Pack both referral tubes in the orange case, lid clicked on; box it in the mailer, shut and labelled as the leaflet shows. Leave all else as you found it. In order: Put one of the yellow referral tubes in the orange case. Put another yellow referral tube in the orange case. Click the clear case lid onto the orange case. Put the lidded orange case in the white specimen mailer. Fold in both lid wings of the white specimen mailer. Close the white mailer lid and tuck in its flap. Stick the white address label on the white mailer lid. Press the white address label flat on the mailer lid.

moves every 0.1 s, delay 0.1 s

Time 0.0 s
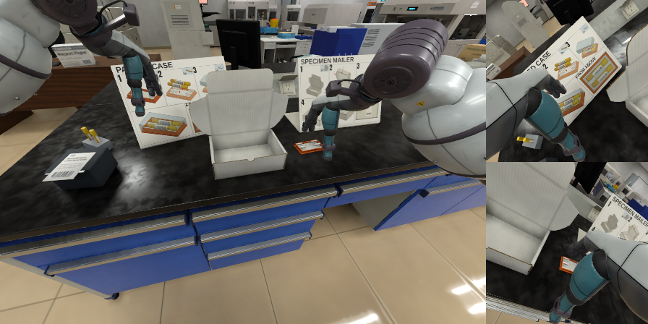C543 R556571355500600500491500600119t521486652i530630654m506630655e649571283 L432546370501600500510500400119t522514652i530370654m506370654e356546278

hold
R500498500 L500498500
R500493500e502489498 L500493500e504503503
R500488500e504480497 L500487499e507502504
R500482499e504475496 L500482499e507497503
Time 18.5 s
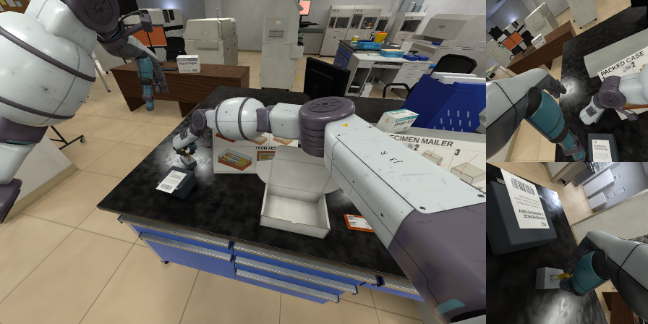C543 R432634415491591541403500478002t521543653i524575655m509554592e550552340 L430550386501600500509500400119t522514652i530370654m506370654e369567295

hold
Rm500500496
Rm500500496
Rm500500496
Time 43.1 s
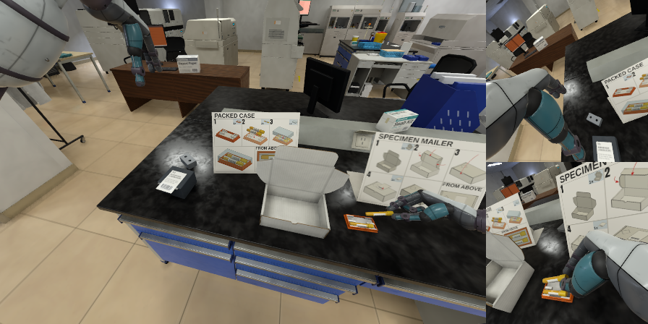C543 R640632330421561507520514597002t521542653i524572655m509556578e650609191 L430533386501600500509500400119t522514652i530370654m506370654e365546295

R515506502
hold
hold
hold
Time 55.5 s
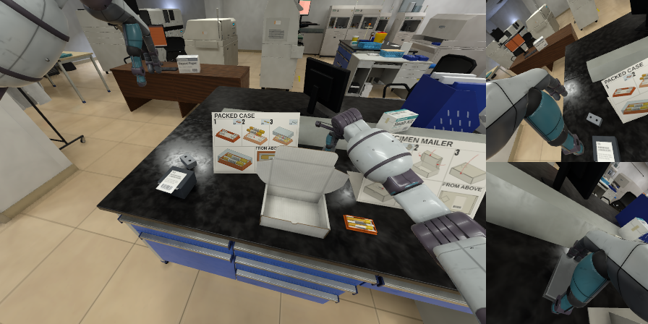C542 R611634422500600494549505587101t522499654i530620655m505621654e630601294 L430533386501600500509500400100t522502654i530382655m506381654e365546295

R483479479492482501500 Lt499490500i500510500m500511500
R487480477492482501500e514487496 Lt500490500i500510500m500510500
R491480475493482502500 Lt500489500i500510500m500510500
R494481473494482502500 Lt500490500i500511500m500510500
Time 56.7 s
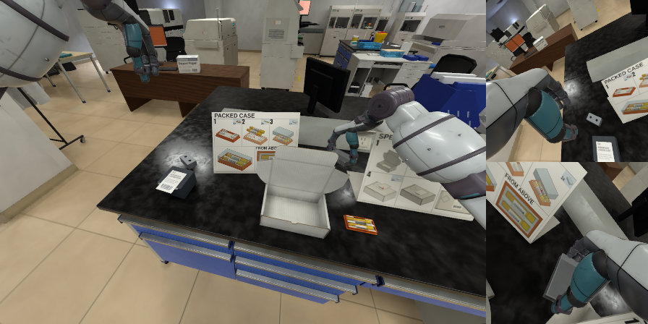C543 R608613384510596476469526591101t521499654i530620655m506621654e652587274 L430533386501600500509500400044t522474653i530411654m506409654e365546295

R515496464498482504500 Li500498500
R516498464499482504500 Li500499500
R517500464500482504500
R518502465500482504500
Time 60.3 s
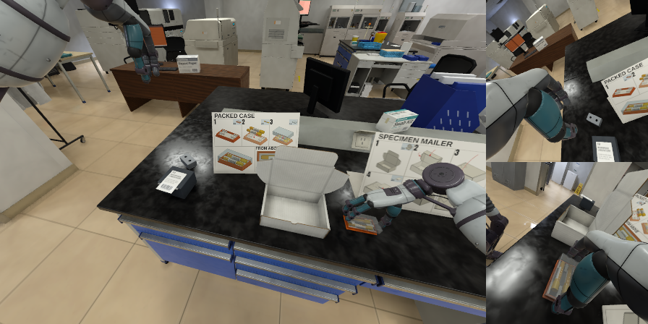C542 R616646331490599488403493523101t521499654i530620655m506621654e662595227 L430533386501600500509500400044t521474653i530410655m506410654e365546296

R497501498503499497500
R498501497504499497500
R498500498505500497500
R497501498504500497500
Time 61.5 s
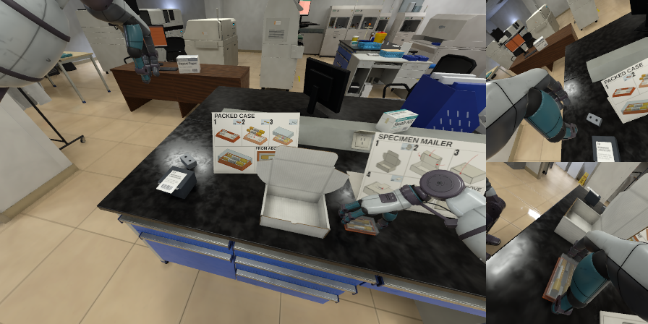C543 R614648330500600501402500522101t521499654i530620655m506621654e662596220 L430533386501600500509500400044t521474653i530410655m506410654e366546296

hold
R500504500
R500508500
R500511500e500501499
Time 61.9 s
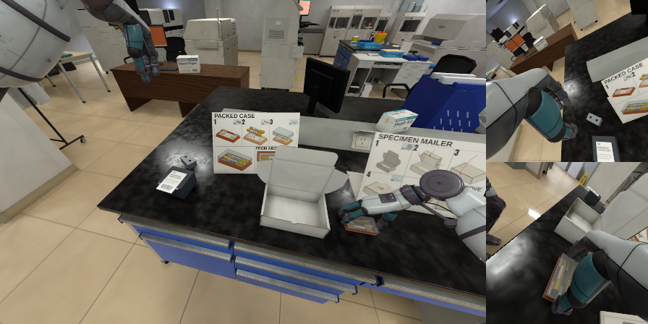C542 R614649330500600501402500522101t521499654i530619655m506620654e662596220 L430533386501600500509500400044t521474653i530410655m506410654e366546296

R501513500
R501512500
hold
hold
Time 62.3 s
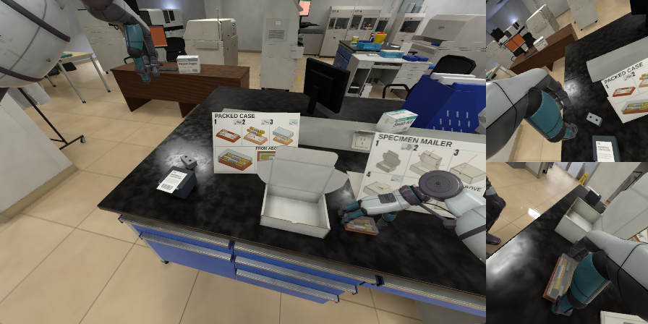C542 R615649330500600501402500522101t521499653i530619655m506620654e663596220 L430533386501600500509500400044t521474653i530410655m506410654e366546296

R501502500
R500491500
R500482500
R500477500
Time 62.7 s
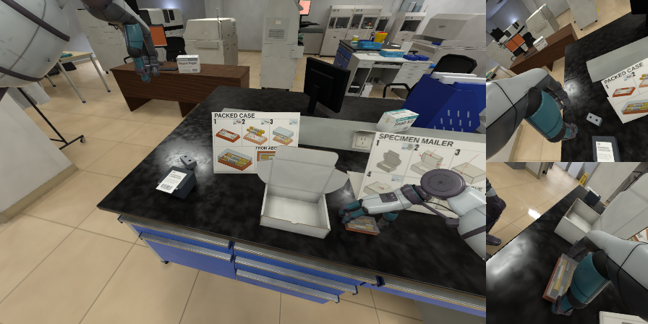C543 R614645330500600500402500522100t521499654i530619655m506620654e663594219 L430533386501600500509500400044t521474653i530410655m506410654e365546295

R499485499
R499494499
hold
hold
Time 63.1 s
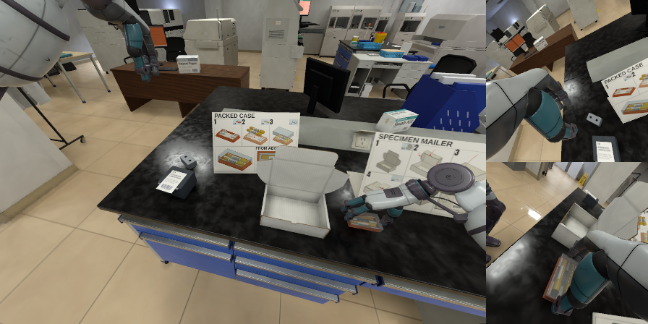C542 R614641330500600501402500522101t521499653i530619655m506620654e664593220 L430532386501600500509500400044t521474653i530410655m506410654e366546296

hold
hold
hold
R489481501500502500500
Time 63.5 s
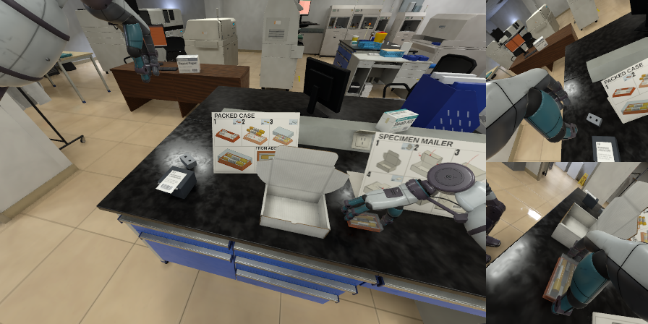C543 R614641330500600501402500522101t521499654i530619655m506620654e664593220 L430532386501600500509500400044t521474653i530410655m506410654e366546296

R477463503500503500500
R468458504500504500500
R462464504499504500500
R458469505499503501500
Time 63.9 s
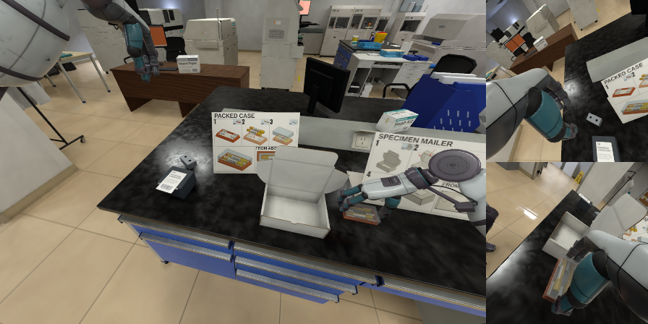C542 R599624332501600500404501528101t521499654i530619655m506620654e666587225 L430533386501600500510500400044t521474653i530410655m506410654e366546296

R456473505500503501500
R453479505500503501500
R452482505500503501500e506474529
R455487505501503501500e500488527
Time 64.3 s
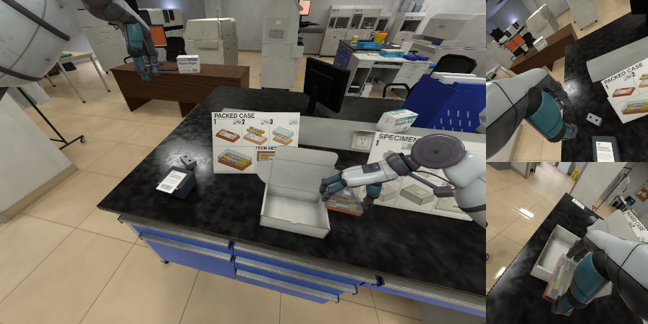C543 R579615334502600499405502532101t521499654i530619655m506620654e669577238 L430532386501600500509500400044t521474653i530410655m506410654e366546296

R460492505501503501500e487524525
R460497505500503502500e477548526
R455503506500503502500e474546530
R453509507501504501500e474537530
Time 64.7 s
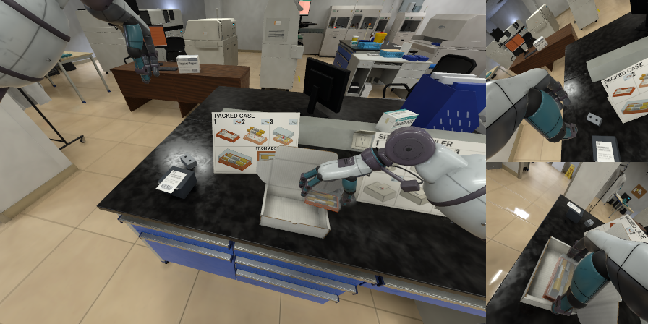C542 R563614336500600499407501536101t521499654i530619655m506620654e660591250 L430532386501600500510500400044t521474653i530410655m506410654e365546296

R455521506501504501500
R464527503500504501500
R481517501
hold
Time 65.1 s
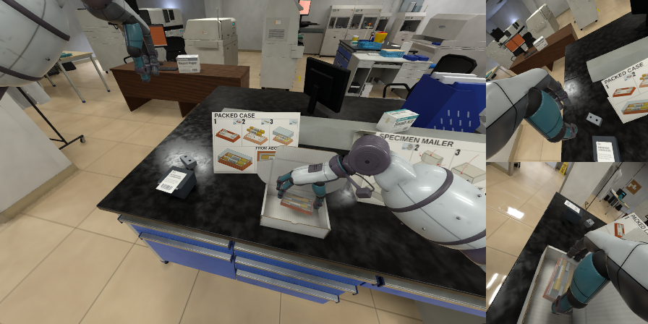C543 R549623337500600499409500541101t521499654i530619655m506620654e652603257 L430532386501600500510500400044t521474653i530410655m506410654e366546295

hold
R501501499
R500501500501500500500
hold
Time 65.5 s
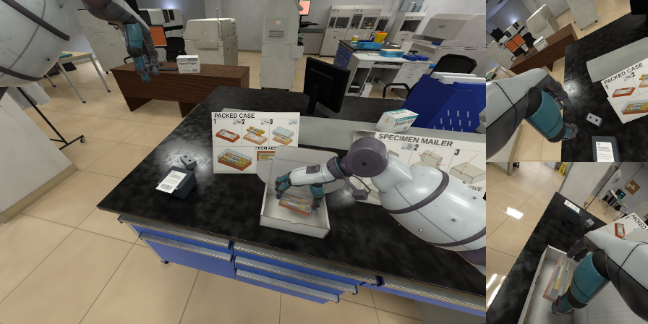C543 R549623337500600500409500541101t521499654i530619655m506620654e652603256 L430532386501600500509500400044t521474653i530410655m506410654e366546296

hold
hold
R504515504500501500500
R508530508
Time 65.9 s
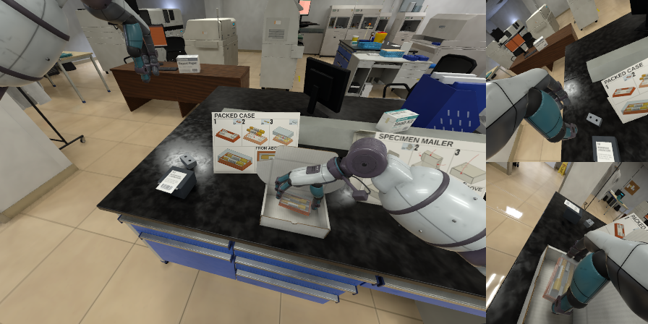C542 R550627338500600500409500542101t521499654i530619655m506620654e652603256 L430532386501600500509500400044t521474653i530410655m506410654e366546296

R508536508
R506533507
R503532504500501499500
R502529502
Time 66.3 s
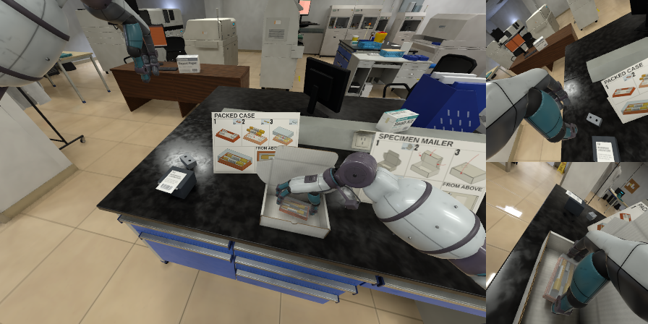C543 R552640341500600500410500543101t521499654i530619655m506620654e651607251 L430532386501600500509500400044t521474653i530410655m506410654e365546295

R500523501
R500515501
R500507500
R500502500
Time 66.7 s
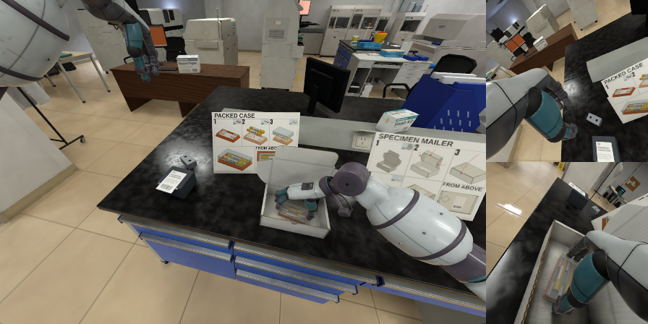C543 R552648341500600500410501543101t521499654i530619655m506620654e650609250 L430532386501600500509500400044t521474653i530410655m506410654e366546295

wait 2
Rt500524501i499485501m500492500
Rt500508501i500495501m500497500
Rt500499500i500501500m500501500
hold
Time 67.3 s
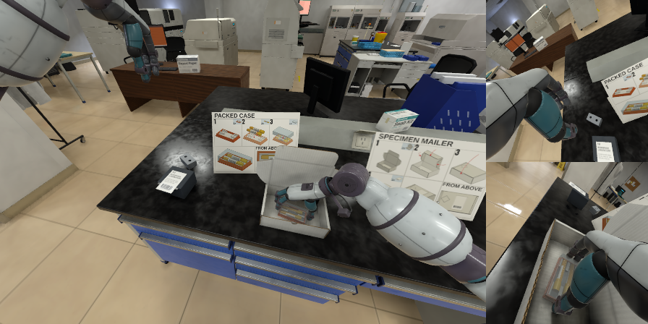C543 R552648341501600500410500543102t521498653i530620655m506621654e650609250 L430532386501600500509500400044t521474653i530410655m506410654e366546296

Rm500501500
Rt500500501i500501500m500501500
Rt500498500i500503500m500503500
Rt500493499i500507499m500506500
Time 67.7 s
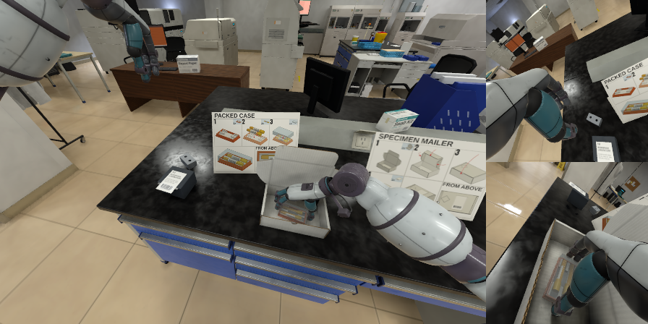C543 R552648341501600500410500543107t521495654i530623655m506623654e650609250 L430532386501600500509500400044t521474653i530410655m506410654e366546296

Rt500493499
Ri500503500
hold
hold
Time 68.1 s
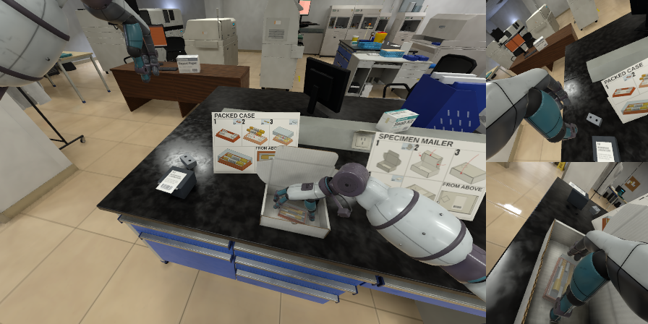C543 R552648341501600500410500543119t521488652i530627654m506628654e650609250 L430532386501600500509500400044t521474653i530410655m506410654e366546296

hold
hold
R500486499
R500472497
R500465496
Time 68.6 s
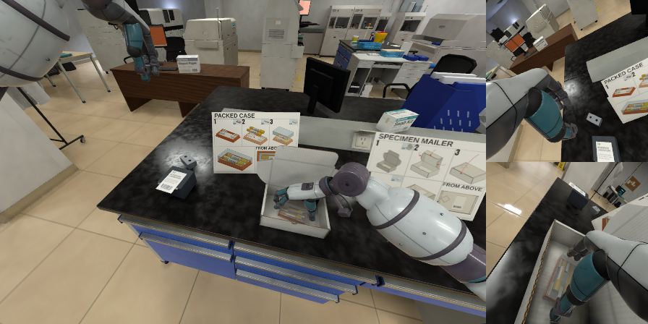C543 R552643341500600500410500543118t521488652i530626655m506628654e651607251 L430532386501600500509500400044t521474653i530410655m506410654e366546295

R499465494e504491506
R499462493
R499459492
R499456495
